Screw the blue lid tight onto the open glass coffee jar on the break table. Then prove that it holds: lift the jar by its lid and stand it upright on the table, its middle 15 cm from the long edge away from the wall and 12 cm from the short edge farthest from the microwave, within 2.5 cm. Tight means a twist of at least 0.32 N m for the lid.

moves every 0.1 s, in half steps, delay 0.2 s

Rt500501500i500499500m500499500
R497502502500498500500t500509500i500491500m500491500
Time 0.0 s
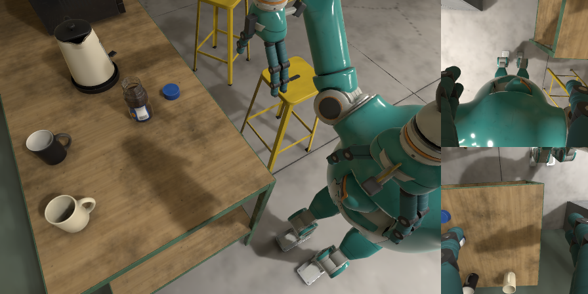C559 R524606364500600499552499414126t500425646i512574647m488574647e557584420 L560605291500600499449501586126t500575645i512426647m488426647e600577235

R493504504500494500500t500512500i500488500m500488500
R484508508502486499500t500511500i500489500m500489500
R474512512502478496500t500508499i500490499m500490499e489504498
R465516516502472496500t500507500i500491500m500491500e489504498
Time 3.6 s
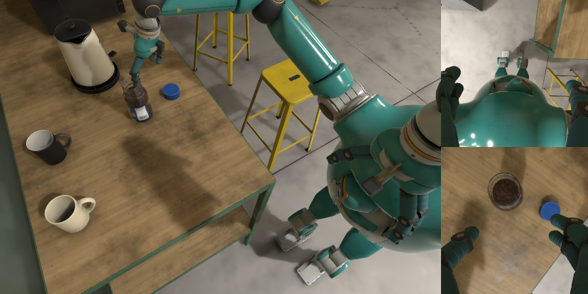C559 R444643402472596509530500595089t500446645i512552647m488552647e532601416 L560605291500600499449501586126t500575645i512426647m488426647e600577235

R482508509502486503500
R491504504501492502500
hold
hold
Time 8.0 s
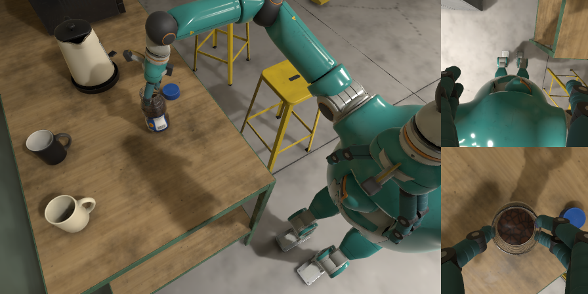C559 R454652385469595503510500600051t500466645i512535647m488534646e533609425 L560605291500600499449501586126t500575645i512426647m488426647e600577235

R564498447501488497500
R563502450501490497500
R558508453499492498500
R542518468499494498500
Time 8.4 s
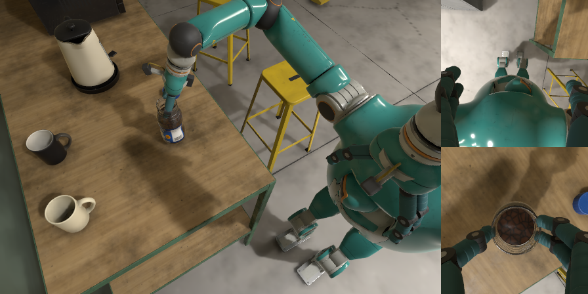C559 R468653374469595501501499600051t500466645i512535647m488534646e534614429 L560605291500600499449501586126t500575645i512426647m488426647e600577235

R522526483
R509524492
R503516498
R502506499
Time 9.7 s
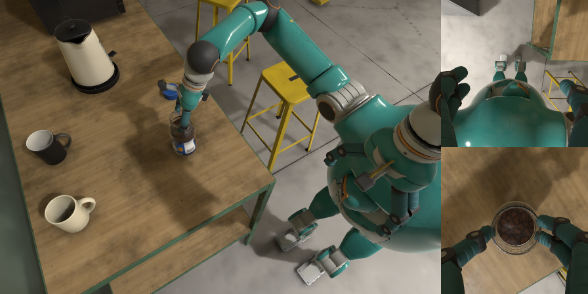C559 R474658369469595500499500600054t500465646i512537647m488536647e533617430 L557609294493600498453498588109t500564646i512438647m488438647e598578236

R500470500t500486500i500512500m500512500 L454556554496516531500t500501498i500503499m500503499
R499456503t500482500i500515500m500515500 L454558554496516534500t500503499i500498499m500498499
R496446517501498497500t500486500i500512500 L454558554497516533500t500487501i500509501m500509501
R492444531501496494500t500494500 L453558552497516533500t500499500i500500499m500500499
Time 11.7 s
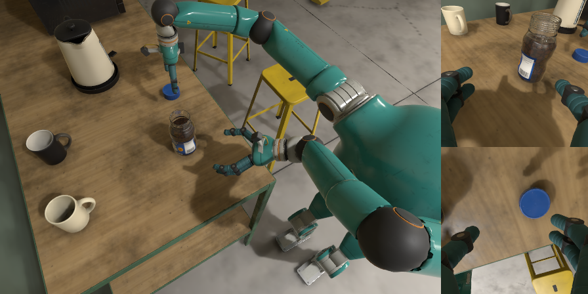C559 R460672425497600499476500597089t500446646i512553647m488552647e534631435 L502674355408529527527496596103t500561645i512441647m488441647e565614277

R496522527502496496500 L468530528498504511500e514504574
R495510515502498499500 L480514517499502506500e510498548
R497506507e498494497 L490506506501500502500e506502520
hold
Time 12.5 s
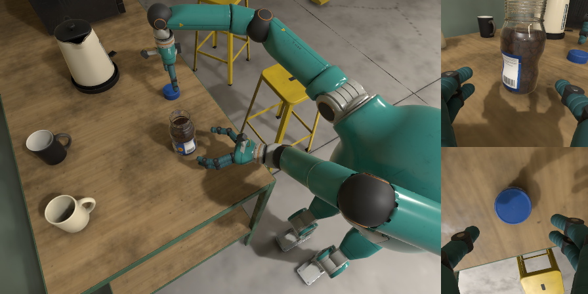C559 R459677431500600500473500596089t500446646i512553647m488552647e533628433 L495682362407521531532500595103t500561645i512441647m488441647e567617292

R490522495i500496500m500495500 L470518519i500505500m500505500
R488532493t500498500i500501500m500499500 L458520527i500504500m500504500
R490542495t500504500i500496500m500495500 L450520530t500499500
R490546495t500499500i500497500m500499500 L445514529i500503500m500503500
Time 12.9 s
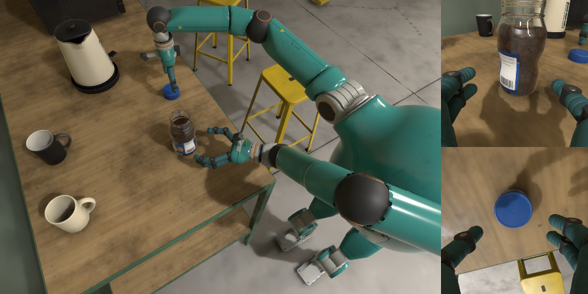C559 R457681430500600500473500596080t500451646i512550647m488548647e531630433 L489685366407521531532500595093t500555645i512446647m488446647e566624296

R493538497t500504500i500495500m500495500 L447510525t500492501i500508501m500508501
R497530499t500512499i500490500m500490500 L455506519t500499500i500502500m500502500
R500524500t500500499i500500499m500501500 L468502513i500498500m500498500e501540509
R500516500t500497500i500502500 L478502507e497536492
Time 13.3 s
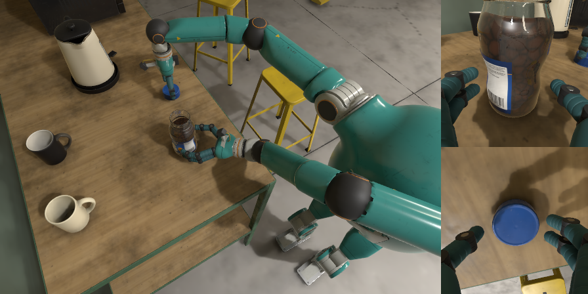C559 R455690429500600500473500596072t500455646i512545647m488543647e530635433 L477688372407521531531500595083t500551646i512451647m488451647e567634301

R500508500i500505500 L488502500e497522492
Le498508497
hold
hold
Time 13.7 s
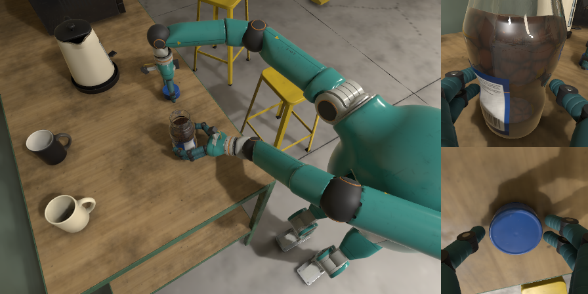C559 R455692429500600500473500596076t500453646i512546647m488546647e530636433 L474688372407521531531500595090t500554645i512447647m488447647e567639301

Rt500504500i500496500m500496500 Lt500495500i500504500m500504500
Rt500505500i500495500m500495500 Lt500494500i500505500m500505500
Rm500495500 Lt500495500
Rt500504500i500495500m500495500 Li500505500m500505500
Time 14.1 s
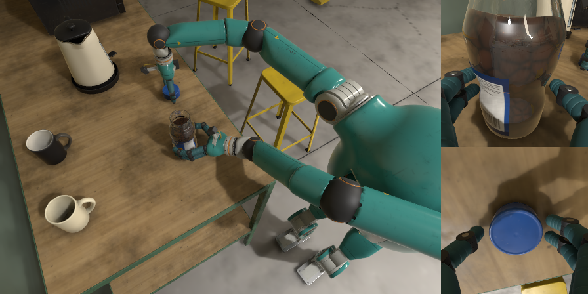C559 R455692429500600500473500596072t500455646i512544647m488544647e530636433 L474688372407521531531500595084t500550645i512450647m488450647e567639300

Rt500504500i500495500m500495500 Li500505500m500505500
Rt500504500i500495500 Lt500499500i500505500m500505500
Ri500497500 Lt500498500i500505500m500499500
Rt500510498i500493499m500492499 Lt500497500i500505500m500499500
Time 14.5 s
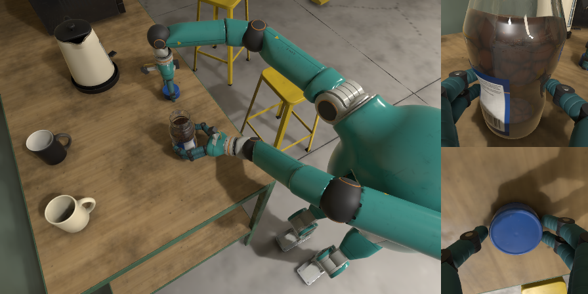C559 R455692429500600500473500596062t500460646i512539647m488539647e530636433 L474688372407521531531500595076t500548645i512456647m488454647e567639300

Rt500516497i500488498m500487498 Lt500497500i500505500
Rm500488498 Lt500496500i500501500
Rt500513498i500490499m500489499 Li500499500
Rt500510499i500493499m500492499 Lt500499500i500501500
Rt500507500i500494500m500494500 Lt500488499i500511499m500510500
Rt500506500i500496500m500495500 Lt500475496i500521497m500520498
Rt500505500m500496500 Lt500466491i500528494m500527496
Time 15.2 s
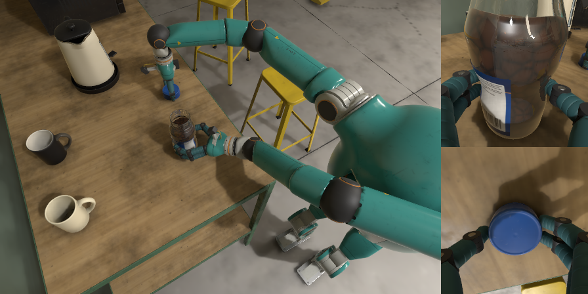C559 R455692429500600500473500596059t500461646i512537647m488537646e530636433 L474688372407521531531500595070t500543645i512459647m488454647e567639300

Ri500496500 L500500500
Rt500505499 Lt500465491i500529494m500528496
hold
Ri500497499
R500498500
R500490500
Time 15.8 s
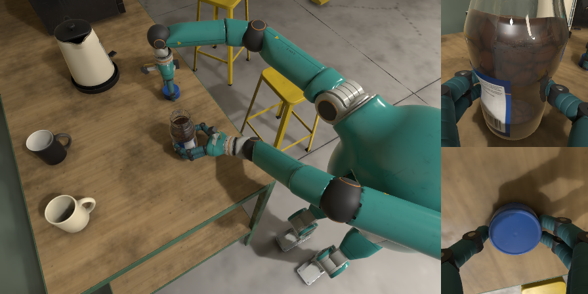C559 R455692429500600500473500596059t500461646i512537647m488538647e530636433 L474688372407521531531500595067t500542645i512460646m488455646e567639300

R500476500500498500500i500496500
R502456496500490500500t500506500i500495500m500495500
R503442491500482500500
R506440484500474500500t500506499
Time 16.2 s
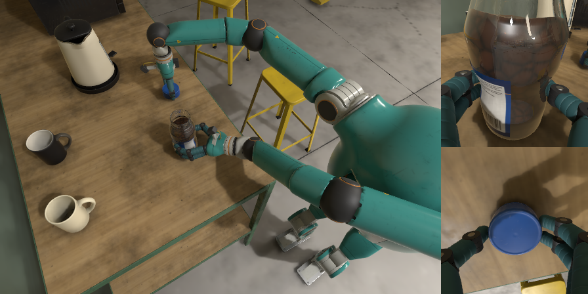C559 R455689429500600500471500596060t500461645i512538646m488538647e530634433 L474688372407521531531500595067t500542645i512460646m488455646e567639300

R508442478500468500500m500495499 L500500500
R510444475499466498500
R509444473499466498500t500505499i500496499
R509446473500464500500i500497500m500496500
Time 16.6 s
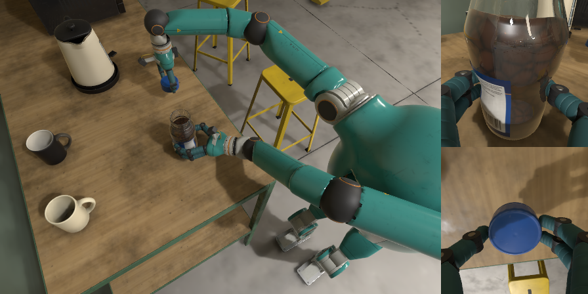C559 R457674424500600500449500586059t500461645i512537647m488537647e531627432 L474688372407521531531500595067t500542645i512460646m488455646e567639300

R512448474500464500500
R510446472499466498500
R511446469499466498500
R511452465500464500500t500506500i500495499m500494499e493496493
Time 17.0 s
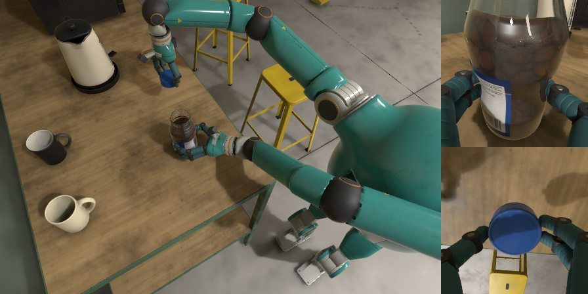C559 R459664419500600500430500572060t500461645i512538647m488538647e530624430 L474688372407521531531500595067t500542645i512460646m488455646e567639300

R512454464502464499500e494488490
R516458459501464497500
R517460456499466498500i500496500m500495500e492496491
R517468453500466500500e496492493
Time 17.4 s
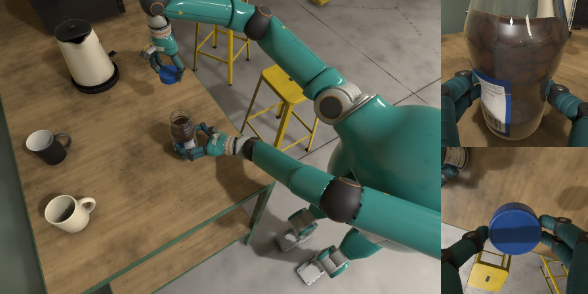C559 R462653412500600501414500550059t500461646i512537646m488537647e528622428 L474688372407521531531500595067t500542645i512460646m488455646e567639300

R519472448500464500500e495488492
R519480445499464498500e497486492
R519484445499466498500t500505499i500497499m500496499e497486492
R521490444499466498500e495492492
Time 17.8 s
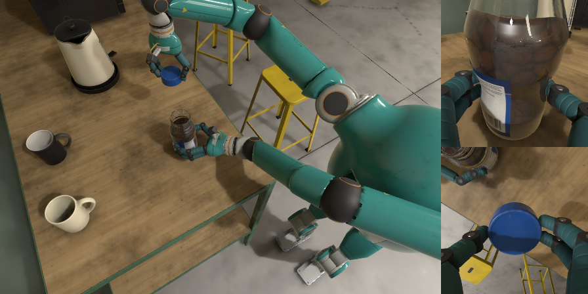C559 R466646401500600501403500525059t500461646i512537647m488537647e527620427 L474688372407521531531500595067t500542645i512460646m488455646e567639300

R521494444498466501500e493496493
R517498449498468501500e493500493
R513500458499474498500t500506500i500496500m500495500e492500491
R509502470499482498500i500495500e494502494
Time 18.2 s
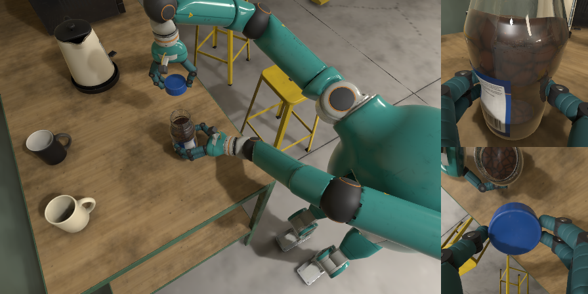C559 R470644389500600500400500500060t500461645i512537646m488538646e526619425 L474688372407521531531500595067t500542645i512460646m488455646e567639300

R507500481500490500500t500507499
R503502493500496500500
Rt500506499i500496500m500495499
R500500500
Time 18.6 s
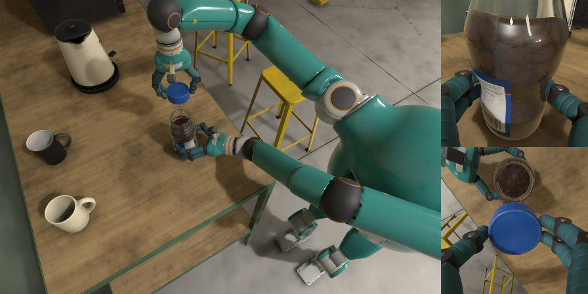C559 R472645383500600500401500488059t500461645i512537647m488538647e525619424 L474688372407521531531500595067t500542645i512460646m488455646e567639300

Rt500505500
R501500497t500508499i500494499m500493499
R501502490t500518497i500486498m500485498
R500504478t500530492i500478495m500477495
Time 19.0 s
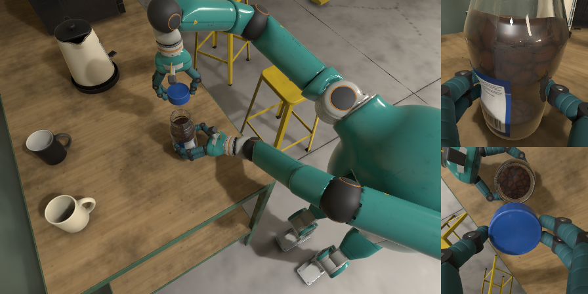C559 R472645383500600500401500488059t500461646i512537647m488537646e525619424 L474688372407521531531500595067t500542645i512460646m488455646e567639300

R502508463t500534489i500474494m500473493
R503512453t500534489i500474494m500473493
R503516453m500472493
R503520460i500473493
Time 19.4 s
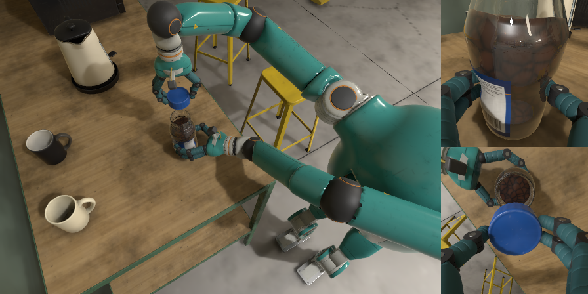C559 R473646377500600500401500488056t500463645i512536646m488537646e522621421 L474688372407521531531500595067t500542645i512460646m488455646e567639300

R502520477
R502518492
hold
hold
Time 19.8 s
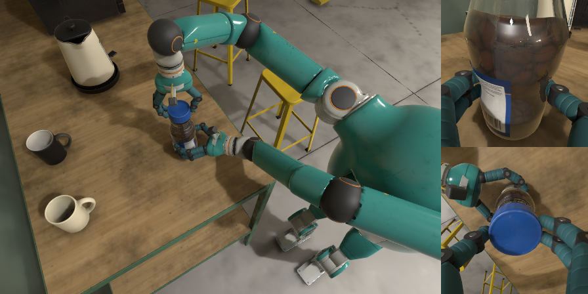C559 R473650370500600500401500488056t500463645i512536646m488537646e520622419 L474688372407521531531500595067t500542645i512460646m488455646e567639300

R500500500
R500500500500498500500
hold
hold
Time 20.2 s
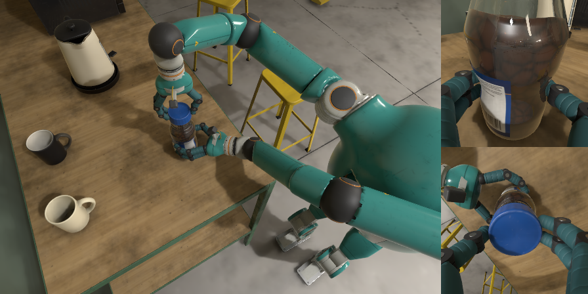C559 R473651370500600500401500487056t500463645i512536646m488537646e520622419 L474688372407521531531500595067t500542645i512460646m488455646e567639300

R497502499
R497504499
R500508500
R500510500
R500510500
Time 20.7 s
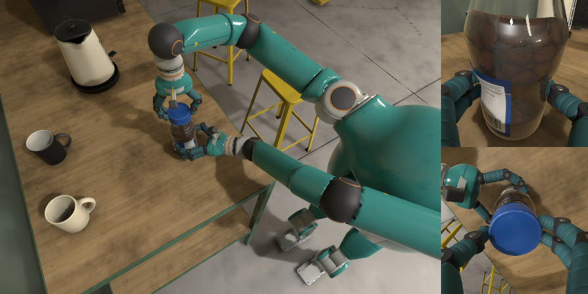C559 R473651370500600500401500487056t500463645i512536646m488537646e520623420 L474688372407521531531500595067t500542645i512460646m488455646e567639300

R500510500
hold
R500502500
hold
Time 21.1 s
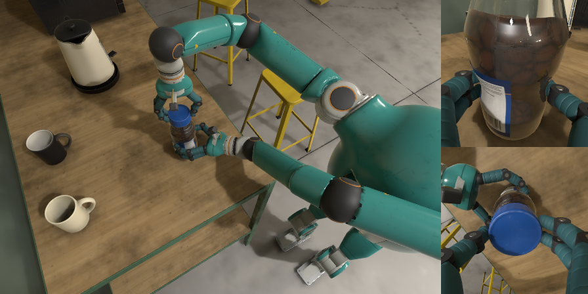C559 R473654370500600500401500487056t500463645i512536646m488537646e520623420 L474688372407521531531500595067t500542645i512460646m488455646e567639300

hold
R500506500
R500512500
R500514500
R500514500
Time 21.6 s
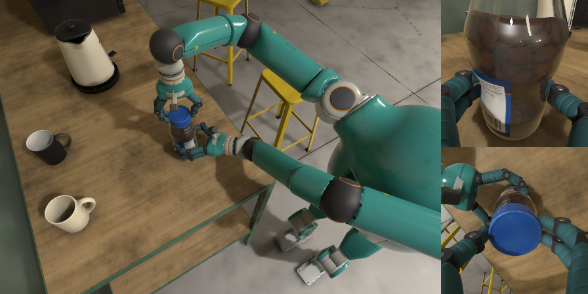C559 R473655370500600500401500487056t500463645i512536646m488537646e521623420 L474688372407521531531500595067t500542645i512460646m488455646e567639300

R500512500
R500508500500504500500
R500506500500520500500
R499506498500540500500
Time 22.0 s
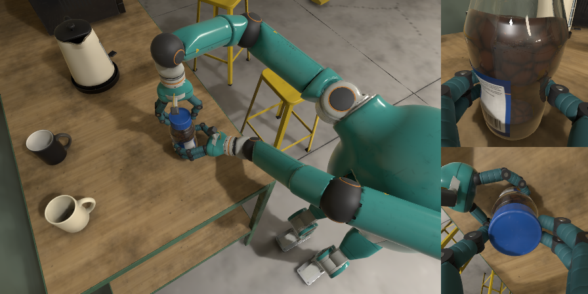C559 R473657370500600500401500488056t500463645i512536646m488537646e521623421 L474688372407521531531500595067t500542645i512460647m488455646e567639300

R499506498499570498500
R497506499499596498500
R497506499500608500500
R497506499500610500500
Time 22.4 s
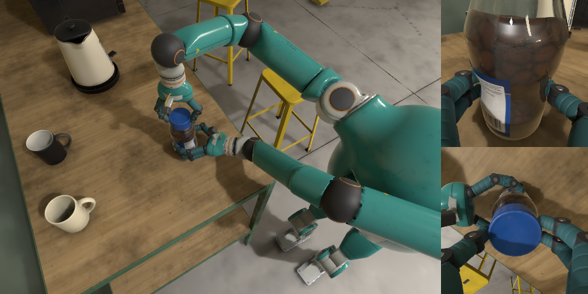C559 R473657370500600500411500545056t500463645i512536646m488537646e521623421 L474688372407521531531500595067t500542645i512460647m488455646e567639300

R497508499498610501500
R497508499498610501500
R498506501498610501500e504494502
R498506501500610500500
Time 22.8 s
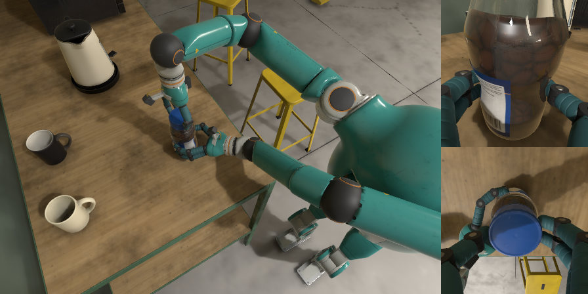C559 R473657370500600500472500596056t500463645i512536646m488537646e521623421 L474688372407521531532500595067t500542645i512460647m488455646e567639300

R498508501500612500500
R497508502498612501500
R497508502498610501500
R498508501498610501500
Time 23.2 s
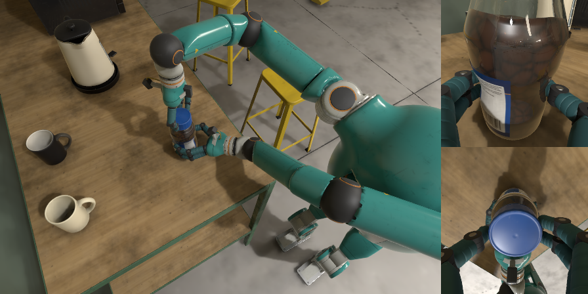C559 R473657370500600500542500591056t500463645i512536646m488537646e521622421 L474688372407521531532500595067t500542645i512460647m488455646e567639300

R498508501499610503500
R499508503499610503500
R499508503498610501500e504492502
R499508503498610501500e504492502
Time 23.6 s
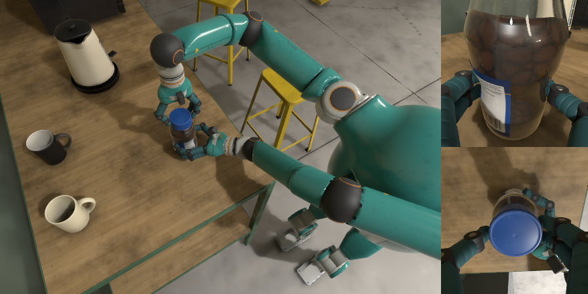C559 R473657370500600500598500522056t500463645i512536646m488537646e522622422 L474688372407521531532500595067t500542645i512460647m488455646e567639300

R498508501499610503500e504494502
R501508502501612502500
R501508502501612502500
R500508500502608503500
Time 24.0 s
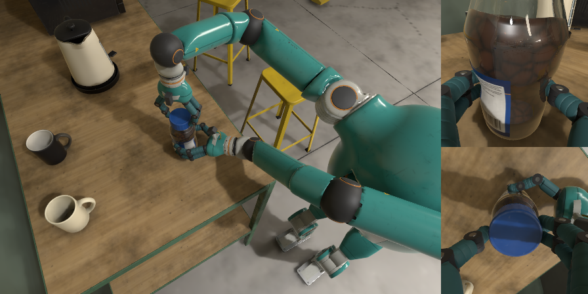C559 R473657370501600499583499444056t500463645i512536646m488537646e522621422 L474688372407521531532500595067t500542645i512460647m488455646e567639300

R500508500502594503500
R500508500501578502500
R498508501501562502500
R498508501501552502500
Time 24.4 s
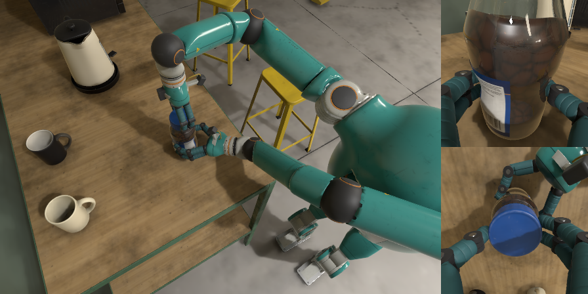C559 R473658370500600499532499405056t500463645i512536646m488537646e523621422 L474688373407521531532500595067t500542645i512460647m488455647e567639300

R498508501503544501500
R498508501503536501500
R498508501503524501500
hold
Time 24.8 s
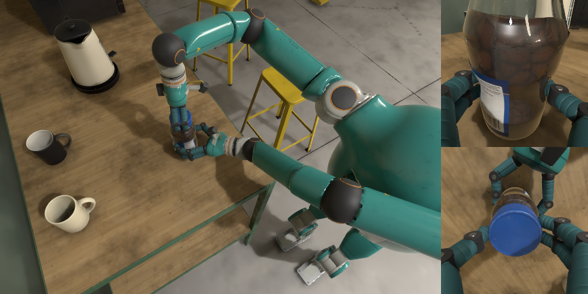C559 R473658370500600499508499400056t500463645i512536646m488537646e523621422 L474688373408521532533500594067t500541645i512459647m488455647e566639300

hold
Rt500532491i500476495m500473494 Lt500474495i500523496m500522497
Rt500529492i500479496m500476494 L500500500t500491499i500508499m500508500
Rt500526493i500480496m500477495 Lt500501500i500499500m500499500
Rt500525494i500482497m500479496 L502500499t500502500i500498500m500498500
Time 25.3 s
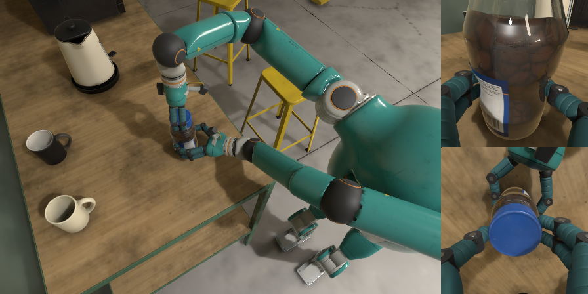C559 R473658370499600499505499400056t500463645i512536646m488537646e523621422 L475688373408521532533500594069t500542645i512459647m488454647e566639300

Rt500524494 L511500495t500503500i500497500m500497500
Rt500521496i500485498m500482497 L525498491t500503500i500496500m500496500e498470494
L547496484t500513500i500487500m500488500e497450488
R498506501 L568494476499498498500t500518500i500484500m500486500e496440479
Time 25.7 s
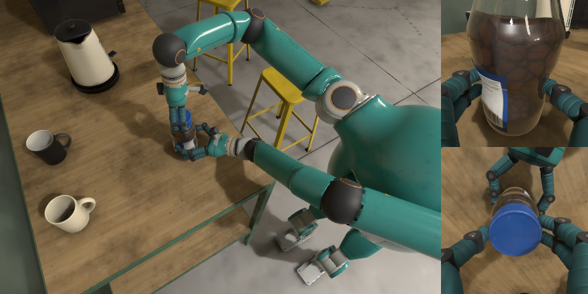C559 R473658370499600499503499400057t500462645i512536646m488537646e523621422 L479687371407521531532500595076t500546645i512455647m488451647e566636299

R498504501 L583490466500496493500t500514500m500491499e497432469
R498500501 L591484456501492487500t500506500e501426464
R498484501e496496493 L589480445502490484500i500498499
R500462500 L579472435501490483500
